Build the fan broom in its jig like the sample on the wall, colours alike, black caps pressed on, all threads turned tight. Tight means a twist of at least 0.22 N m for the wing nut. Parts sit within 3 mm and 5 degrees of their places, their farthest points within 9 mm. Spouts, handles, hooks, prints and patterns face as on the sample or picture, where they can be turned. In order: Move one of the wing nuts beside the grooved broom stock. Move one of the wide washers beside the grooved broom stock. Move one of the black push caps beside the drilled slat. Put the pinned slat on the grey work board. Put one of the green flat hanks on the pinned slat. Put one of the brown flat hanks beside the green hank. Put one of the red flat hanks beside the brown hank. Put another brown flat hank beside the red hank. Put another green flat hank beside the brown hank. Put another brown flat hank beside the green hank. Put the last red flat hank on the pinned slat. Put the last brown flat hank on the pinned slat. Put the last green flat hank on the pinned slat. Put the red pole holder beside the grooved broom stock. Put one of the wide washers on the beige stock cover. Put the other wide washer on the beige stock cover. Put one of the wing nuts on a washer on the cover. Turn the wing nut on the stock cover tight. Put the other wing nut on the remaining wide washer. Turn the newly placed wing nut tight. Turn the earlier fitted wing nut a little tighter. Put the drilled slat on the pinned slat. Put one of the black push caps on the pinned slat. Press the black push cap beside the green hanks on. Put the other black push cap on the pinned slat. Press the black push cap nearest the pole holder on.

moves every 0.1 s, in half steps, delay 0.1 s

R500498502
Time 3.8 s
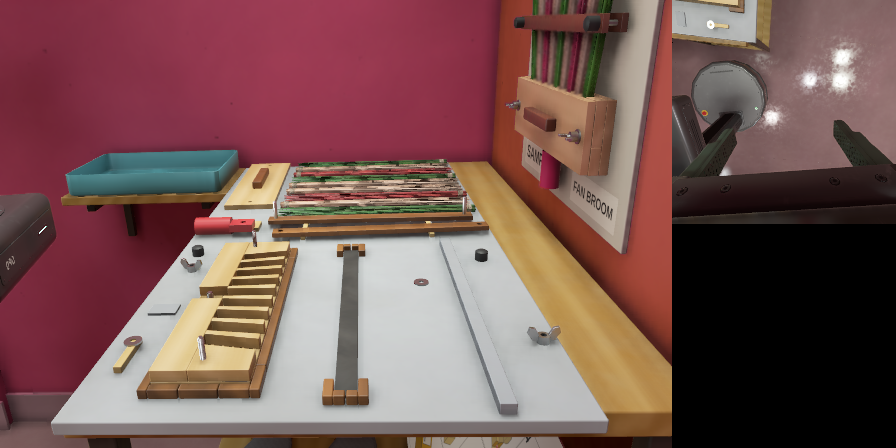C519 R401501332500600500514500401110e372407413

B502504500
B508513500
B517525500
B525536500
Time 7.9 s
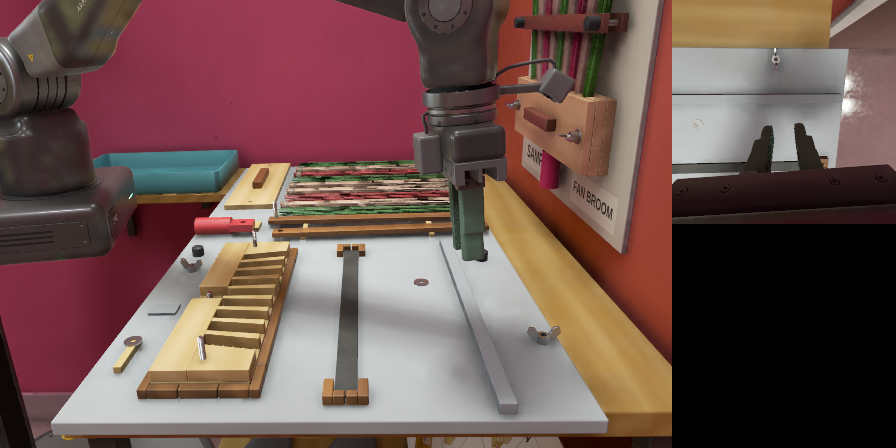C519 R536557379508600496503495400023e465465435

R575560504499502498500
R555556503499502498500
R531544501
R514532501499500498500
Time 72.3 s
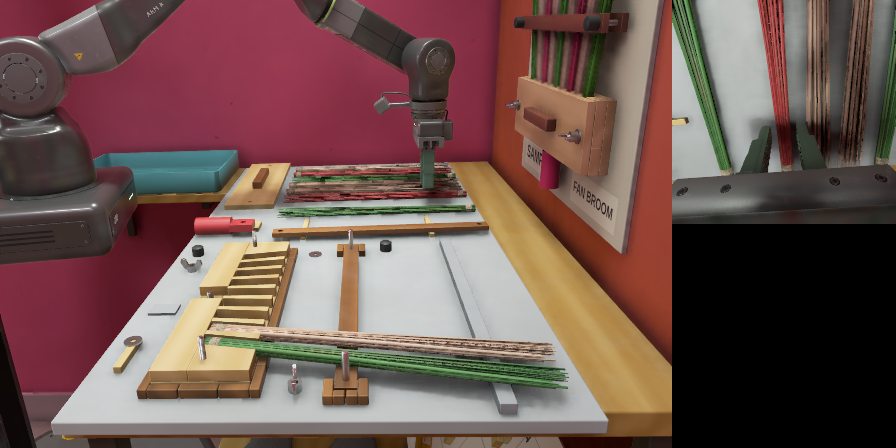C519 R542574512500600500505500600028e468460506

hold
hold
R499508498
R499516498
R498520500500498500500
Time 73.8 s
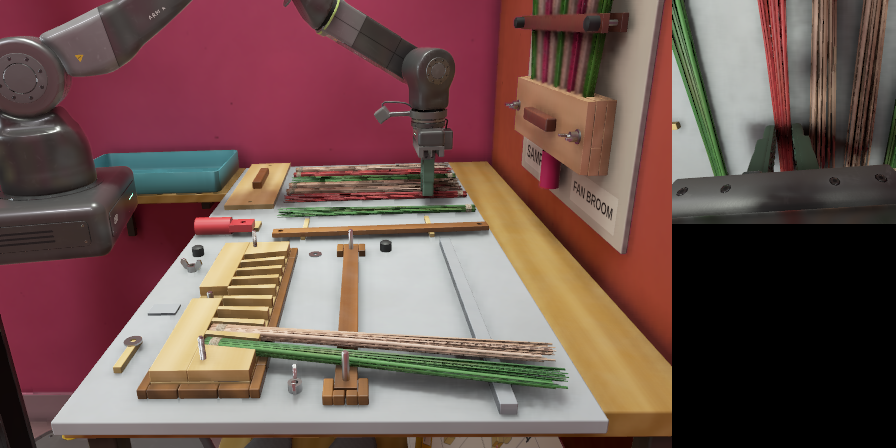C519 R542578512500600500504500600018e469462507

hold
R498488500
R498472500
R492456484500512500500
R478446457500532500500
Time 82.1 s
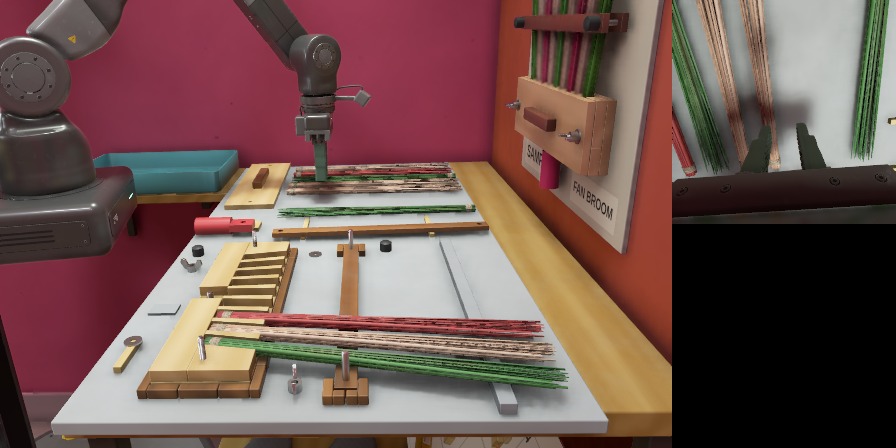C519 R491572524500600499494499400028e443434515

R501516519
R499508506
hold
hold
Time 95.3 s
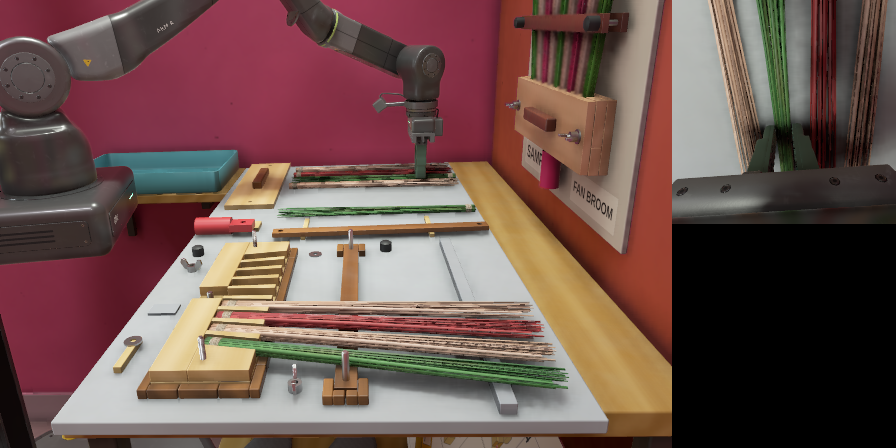C519 R544578545500600500506500600018e467472524

hold
R499488498
R499472498
R493452486500508500500
R484436465500520500500
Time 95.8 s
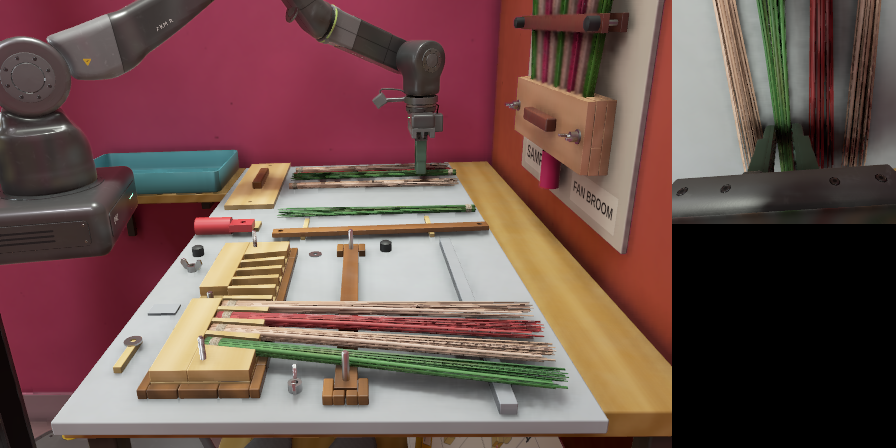C519 R544573544500600500508500600018e466468523

R471440435500540500500
R458458405500560502500
R450478386500570502500
R448490380500574502500
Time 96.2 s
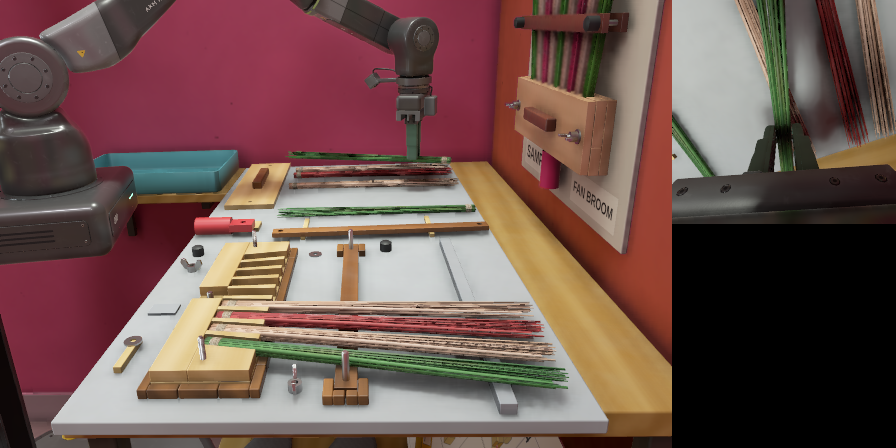C519 R536564526500600500546500589018e461452512

R448496380500574502500
R447498382500574500500
R447498382498576500500
R447498382498576501500
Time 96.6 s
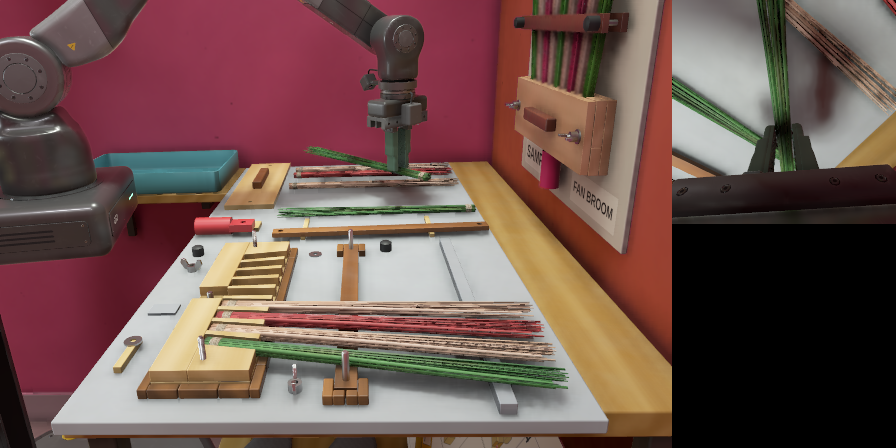C519 R525564501501600500586499551018e457441499

R447498382500574502500
R447500382500574500500
R447498382500576500500
R447498382500576500500
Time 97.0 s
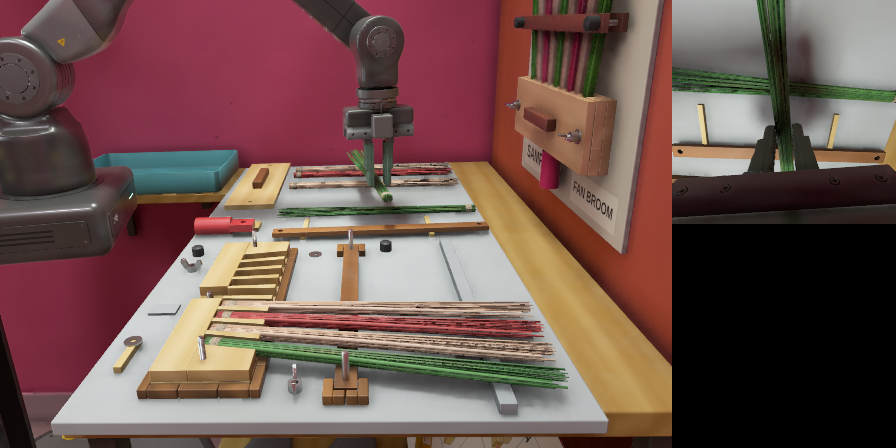C519 R514564476500600500600500497018e453435486

R449498382500574502500
R449498384500574502500
R449498384498574500500
R447498384498574500500
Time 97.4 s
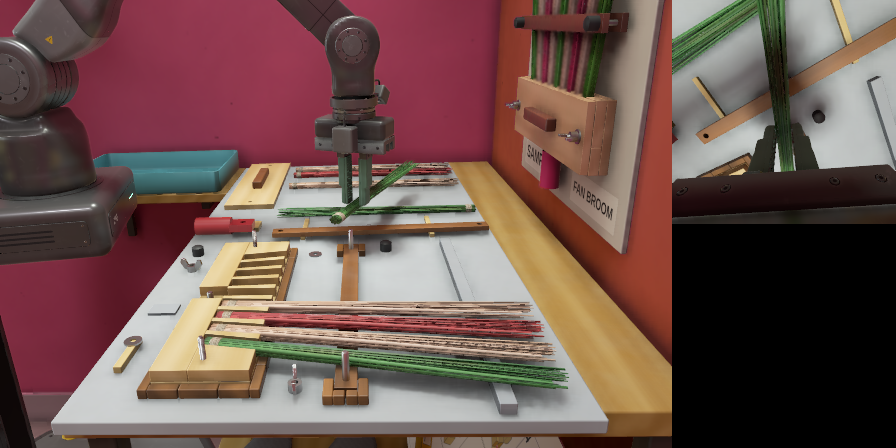C519 R503564450500600500583500444018e450432472

R447498384500574500500
R449500382500576500500
R449500384500574502500
R450502388500572502500
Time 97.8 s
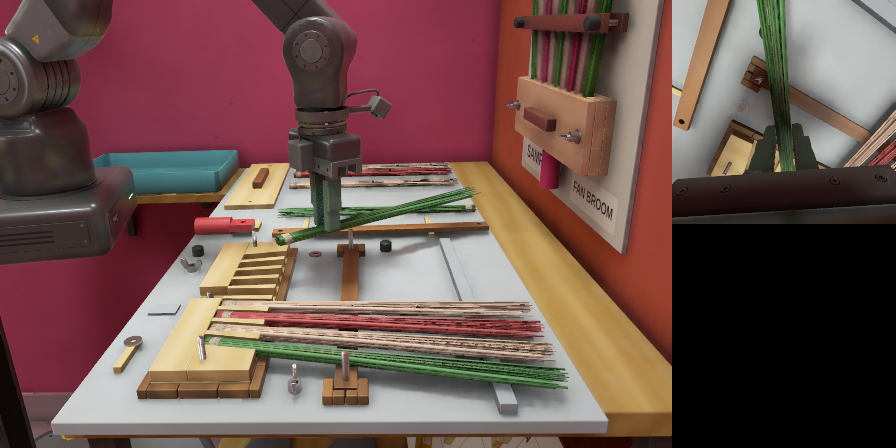C519 R491564425499600500541501409018e446431457

R453506400498566500500
R460512414498556500500
R472518437498540500500
R483522463500524500500
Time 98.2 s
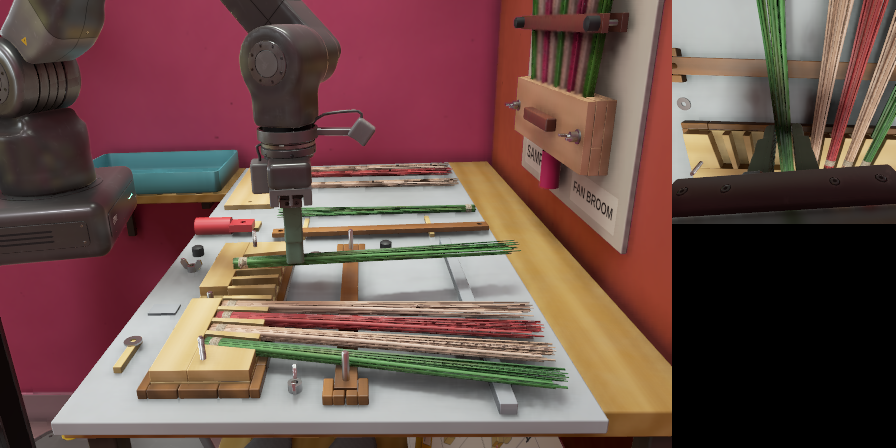C519 R483567406499600500500500400018e444433445

R492518484500512500500
R495508495
R498500501
hold
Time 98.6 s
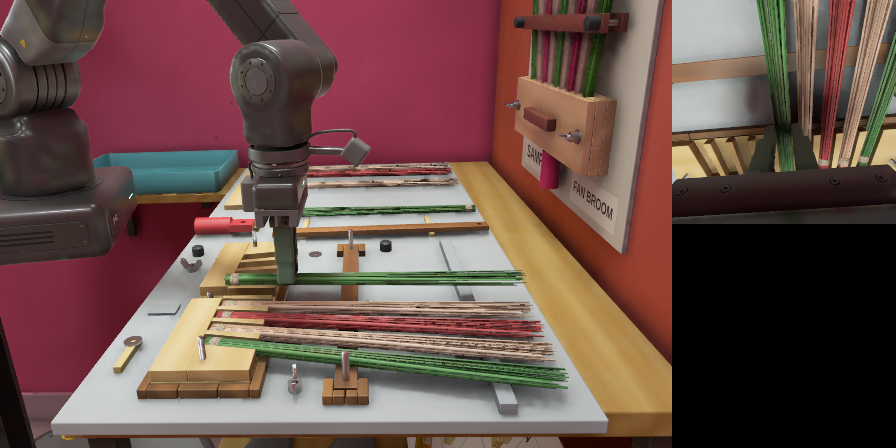C519 R482569404499600500494500400018e445435442

hold
hold
hold
R499498506
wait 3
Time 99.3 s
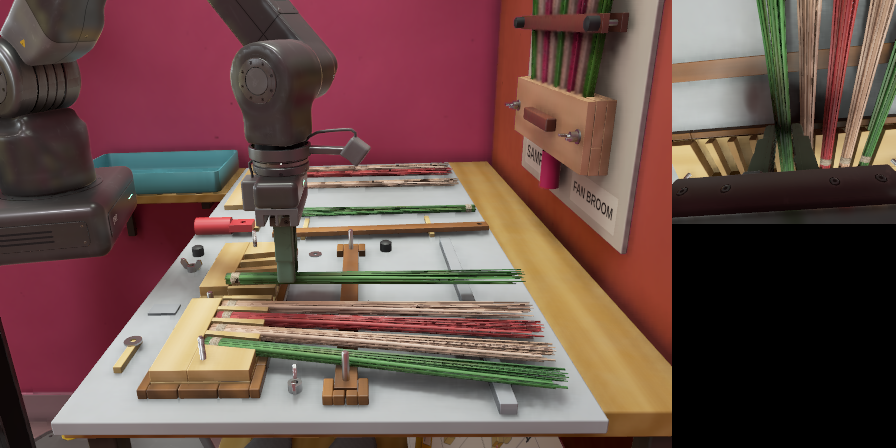C519 R482569405499600500495500400018e445435443

R498506501500500502500
R498512501499500504500
R498512501
R498510500
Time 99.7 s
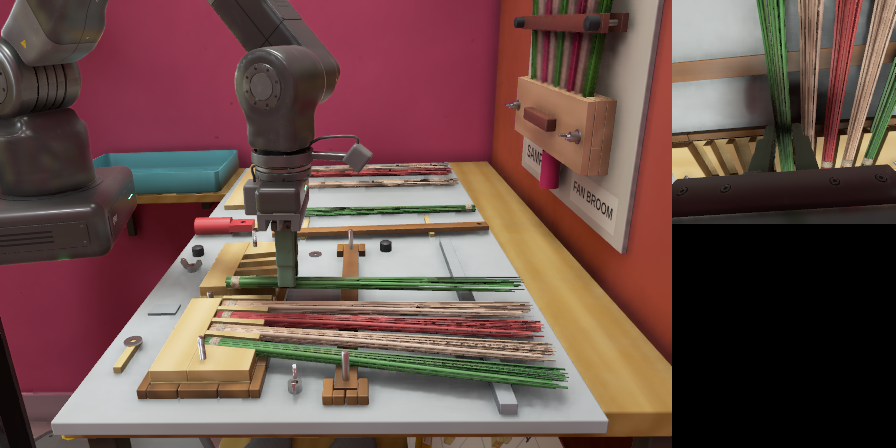C519 R482572405497600500495500400018e447437442

R498510501
R498510501
R498506501
hold
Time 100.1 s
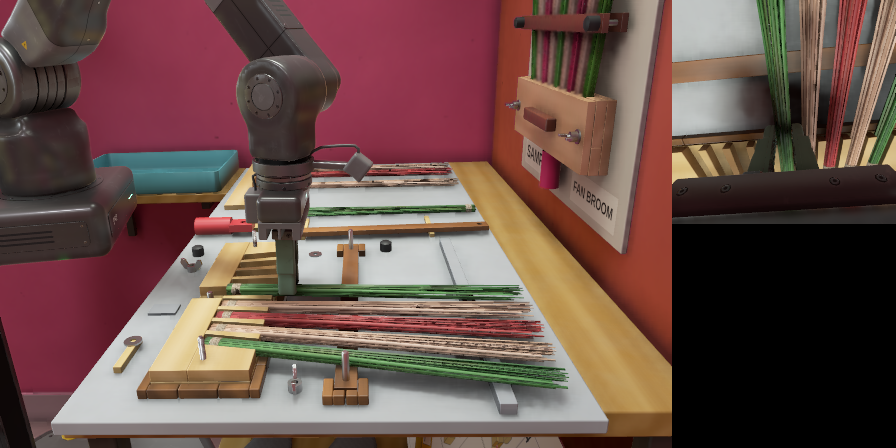C519 R482574405497600500495500400018e448438442

hold
R498498501500500500510
hold
hold
hold
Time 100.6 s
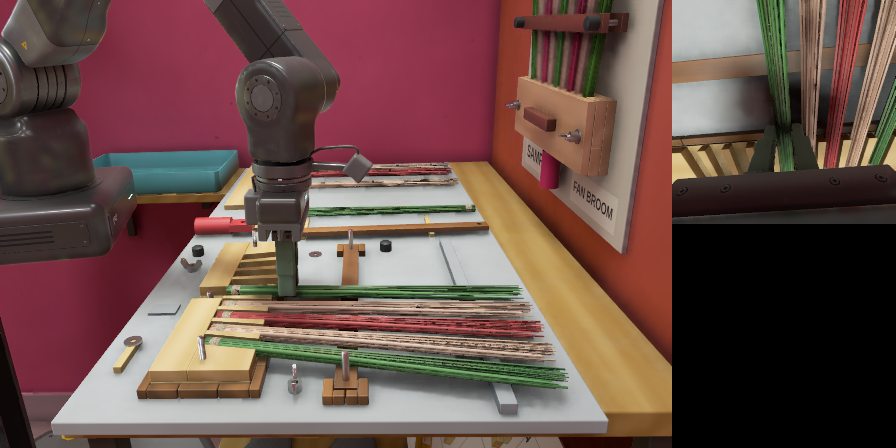C519 R482574405497600500495500400028e448438442

hold
R498492501
R499484506
R501478529
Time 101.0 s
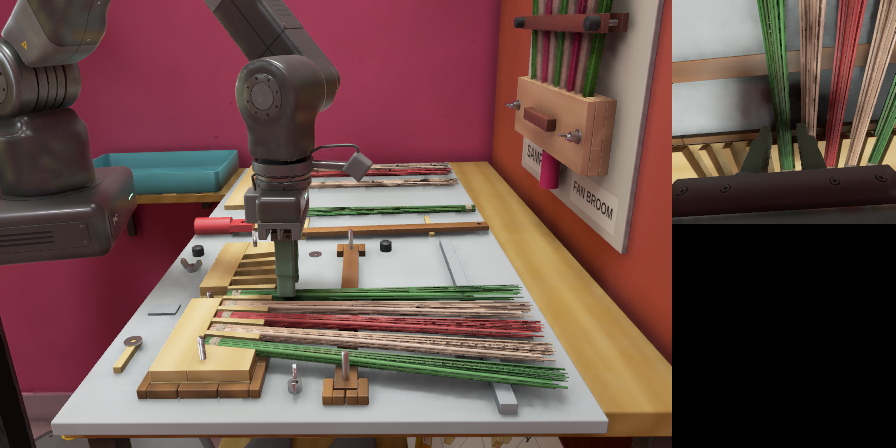C519 R482572405497600500495500400028e447437442

R504476559
R506482592
R505490613
R505496621
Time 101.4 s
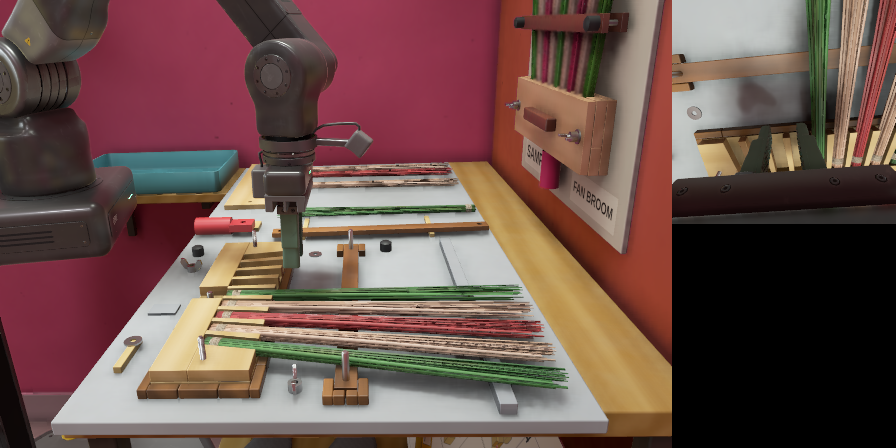C519 R484569422497600500495500400028e446432454

R505498621500500498500
R507498621
R506498623
R506498623
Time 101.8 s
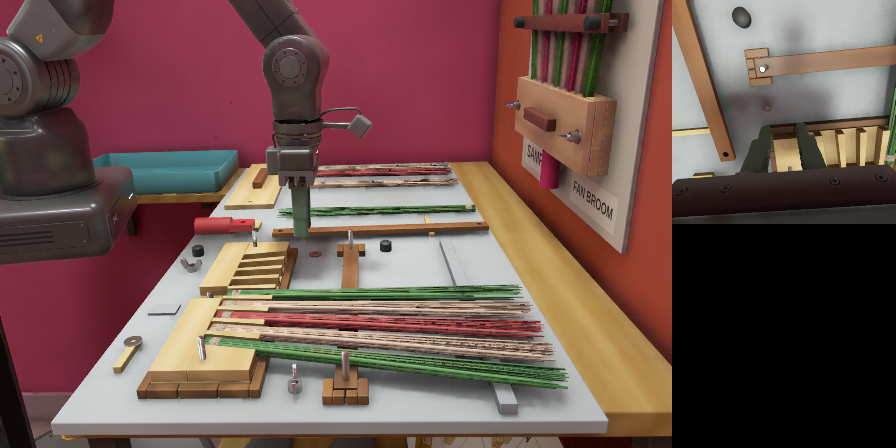C519 R486569448498600500495499400028e447429470

R505498621
R505498621
R505498621502500499500
R507500621
